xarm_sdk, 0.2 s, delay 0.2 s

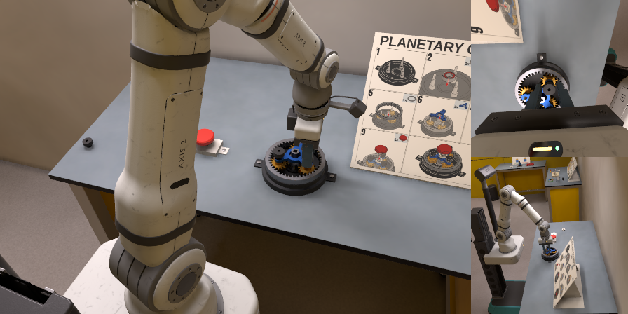R 445 -125 78, 0 0 -100, -99 -13 0, 31. Camera -187 -273 710, 64 33 -70, 39 -92 -7
arm.set_servo_cartesian([444.9, -125.3, 78.5, -179.8, -0.2, -82.3])
arm.set_gripper_position(238)

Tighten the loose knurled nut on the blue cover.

arm.set_servo_cartesian([445.0, -125.4, 79.1, -179.7, -0.2, -31.8])
